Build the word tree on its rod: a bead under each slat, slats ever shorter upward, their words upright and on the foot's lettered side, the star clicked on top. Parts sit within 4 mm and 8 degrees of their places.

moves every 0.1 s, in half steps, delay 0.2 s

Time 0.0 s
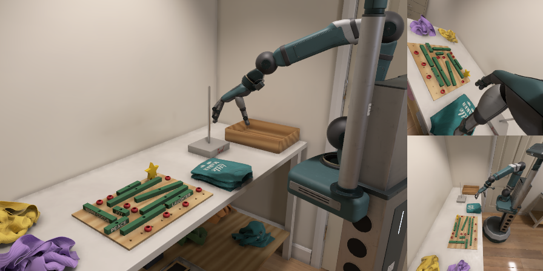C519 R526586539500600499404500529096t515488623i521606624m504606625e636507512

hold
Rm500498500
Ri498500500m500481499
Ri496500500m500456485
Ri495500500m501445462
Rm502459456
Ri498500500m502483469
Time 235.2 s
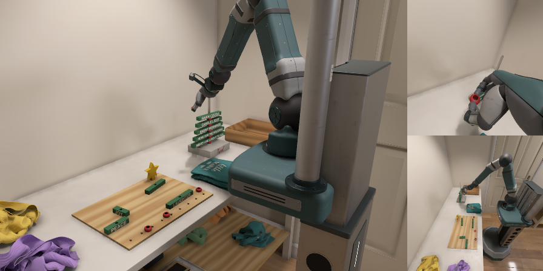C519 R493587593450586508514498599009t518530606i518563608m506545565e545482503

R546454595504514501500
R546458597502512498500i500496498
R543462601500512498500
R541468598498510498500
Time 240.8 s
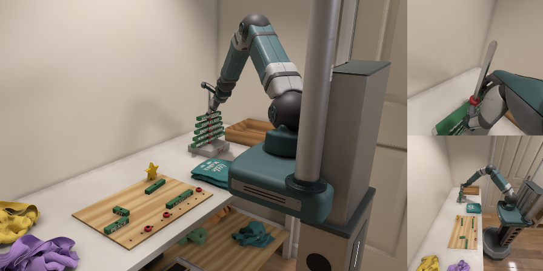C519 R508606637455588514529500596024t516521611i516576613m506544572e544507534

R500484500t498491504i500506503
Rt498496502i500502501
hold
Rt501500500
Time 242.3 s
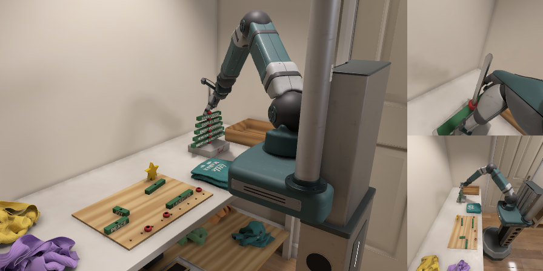C519 R508603637455588514529500596072t515487623i515605624m506544574e544505533

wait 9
R511492489498500498500t500506502i500493502
R522486473499500496500t500514502i500482502
R526484443499494492500t500513501
R523490414498488488500t500510500i500489500
R513500399496484485500t500508499i500490499
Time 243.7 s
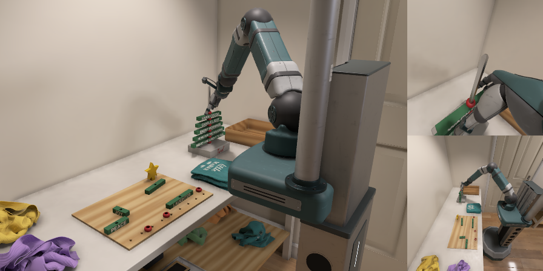C519 R511602633456589513529500596056t515497625i515592626m506544574e546500529

R502510391494480483500t500511500i500489500
R488518391494476483500t500511500i500488500
R480524394496472483500t500511500i500488500
R471528397498472484500t500510500i500495500
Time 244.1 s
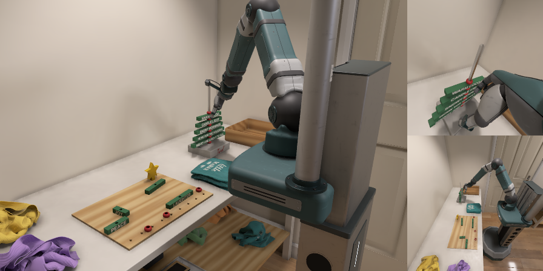C519 R513602612465593506517500599037t515509625i515579625m506544574e547491519

R465532400498470486500t500509500i500495500
R459536402500470488500i500499500
R456536405500470488500t500501499i500494499m500500499
R454538407499470490500t500504500i500498500m499500500
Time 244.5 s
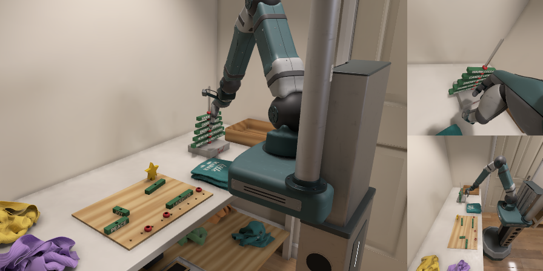C519 R508608591475597499496500600021t515521625i515570625m506544574e544488512

R452540407501470490500t500503500i500497500m499500500
R450542407501468492500t500507499i501495499m500500498
R450542407503470494500t500501500i500499500m500500501
R452544405503470494500t500501500i500501500
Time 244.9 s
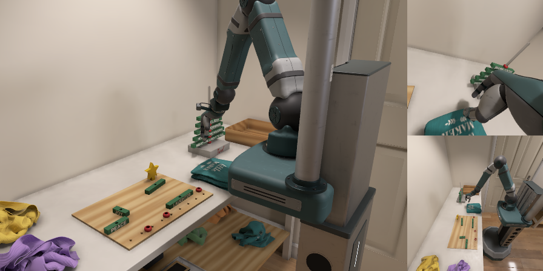C519 R499617572483598496474499597016t516525624i515567625m506543574e538488510

R454544403503470494500
R457542401501470496500
R459540400501470496500
R461540398503468496500
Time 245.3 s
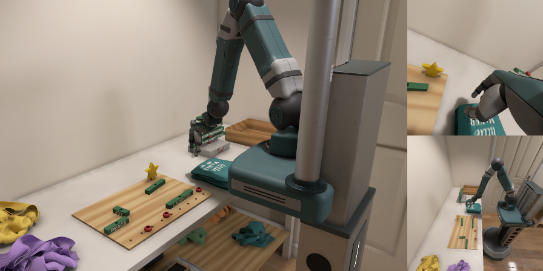C519 R491626553488599495453499588014t515526624i516567625m506543574e529491509

R463538398502468498500
R467538397500470498500
R471536397500470498500
R477532402500470498500
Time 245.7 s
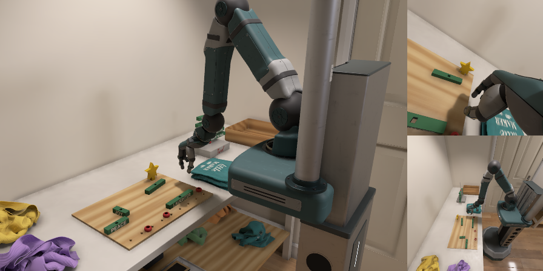C519 R484634532492600494435499576014t515526624i516567625m506543574e518495506

R481528413500474498500
R487522434500480500500
R492514457500488500500
R495506475498494500500
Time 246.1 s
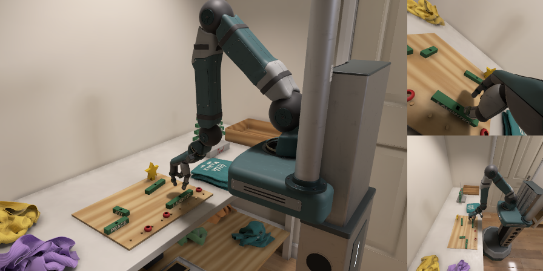C519 R480640514495600494421500561014t515526624i516567625m506543574e508500501

hold
hold
hold
hold
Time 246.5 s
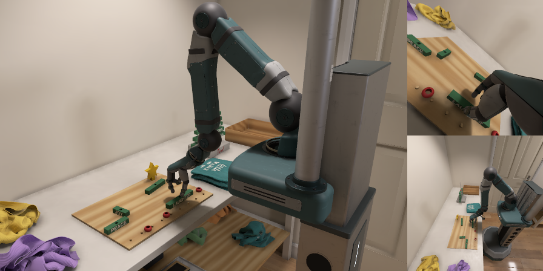C519 R479641510495600493419500558014t515526624i516567625m506543574e507501500

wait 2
R500508502
R500518502
R500522502
R500520502
R502520500
